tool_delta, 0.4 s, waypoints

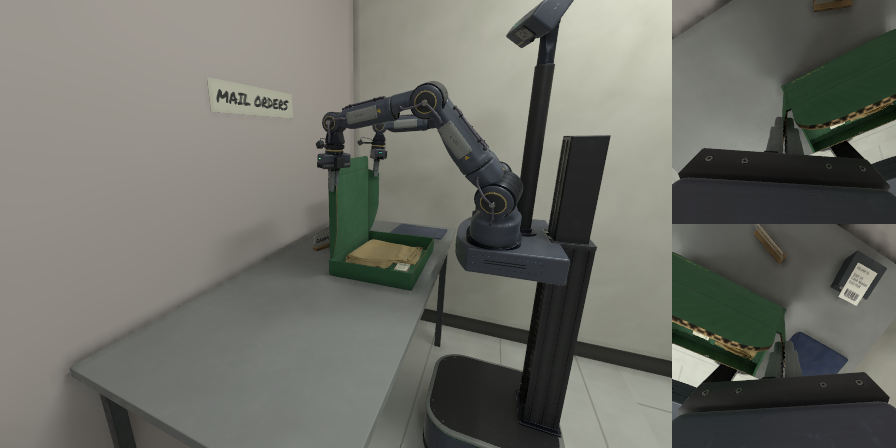R 187 169 1511, -9 100 -1, -9 0 100, 3. L -13 169 1108, -5 100 7, 84 0 54, 3. Base. Camera 520, -1 27 96, 100 2 0

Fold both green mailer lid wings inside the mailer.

R502491500498500524501 L502510499502500476501 B500500500
